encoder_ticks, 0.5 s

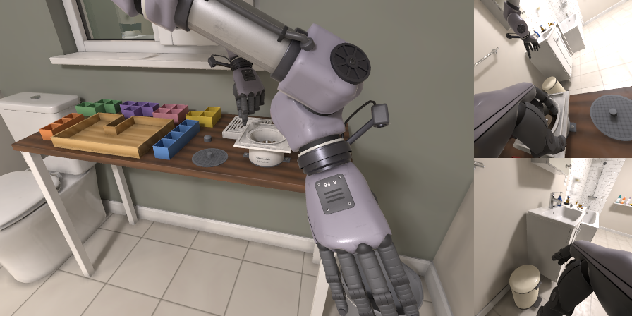R joints 38 -17 22 113 48 -52, 606 -69 133, 41 15 -90, 35 -94 0, 96, tips 15 -12 123, 26 105 124, 5 106 125, -16 106 122, -40 102 103. L joints -34 29 103 61 -43 -60, 226 339 118, 0 0 -100, -69 72 0, 25, tips 16 -18 124, 23 -72 126, 5 -44 74, -11 -40 66, -27 -38 59. Torso joints 774. Base. Camera 553 -344 427, -40 76 -51, 90 44 -3
2484,1854,2293,3333,2598,1456,96,15,-12,123,26,105,124,5,106,125,-16,106,122,-40,102,103,1664,2381,3214,2738,1561,1364,25,16,-18,124,23,-72,126,5,-44,74,-11,-40,66,-27,-38,59,774,0,0,2048

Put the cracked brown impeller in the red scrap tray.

2478,1854,2304,3337,2600,1447,96,15,-12,123,26,105,124,5,106,125,-16,106,122,-40,102,103,1779,2299,3155,2606,1543,1493,24,14,-19,124,23,-73,126,5,-43,74,-11,-40,67,-27,-38,60,774,0,0,2048
